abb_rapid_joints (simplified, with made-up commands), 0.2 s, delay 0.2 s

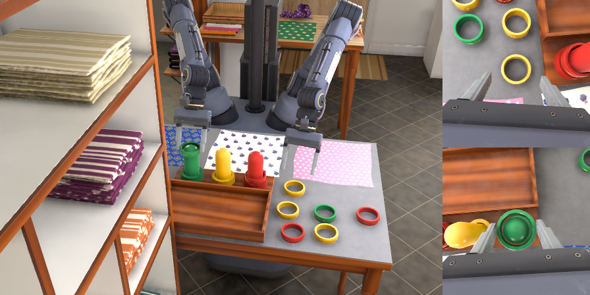R joints -30 21 -14 103 -37 37 39, 529 -130 130, 49 0 -87, 0 -100 0, 67. L joints 0 16 3 116 -40 23 20, 496 212 69, 49 -8 -87, -17 -99 0, 84. Torso joints 400. Base. Camera 1716 233 940, -82 -18 -55, -20 98 -2
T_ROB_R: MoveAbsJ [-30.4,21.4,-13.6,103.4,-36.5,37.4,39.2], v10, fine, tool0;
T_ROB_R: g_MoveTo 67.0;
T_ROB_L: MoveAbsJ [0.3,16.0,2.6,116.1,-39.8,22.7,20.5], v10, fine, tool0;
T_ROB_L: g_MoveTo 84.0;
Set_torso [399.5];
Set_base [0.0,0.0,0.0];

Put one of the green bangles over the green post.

T_ROB_R: MoveAbsJ [-30.4,22.3,-14.2,104.5,-37.4,35.5,40.4], v30, fine, tool0;
T_ROB_R: g_MoveTo 57.2;
T_ROB_L: MoveAbsJ [-0.2,17.6,1.6,115.8,-41.1,21.4,21.7], v40, fine, tool0;
